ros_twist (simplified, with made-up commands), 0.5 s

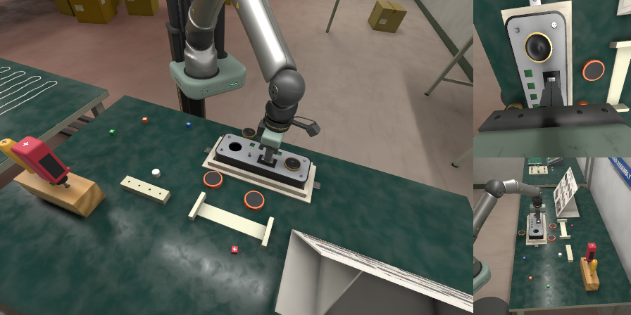R 640 -68 77, 0 0 -100, 60 -80 0, 1. Base. Camera 933 -393 550, -53 38 -76, 52 85 6

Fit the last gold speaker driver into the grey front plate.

twist: {linear: {x: -0.157, y: 0.039, z: 0.032}, angular: {x: 0.00, y: 0.00, z: 0.03}}
gripper: {position: 0.074}
cmd_vel: {linear: {x: 0.000, y: 0.000}, angular: {z: 0.000}}
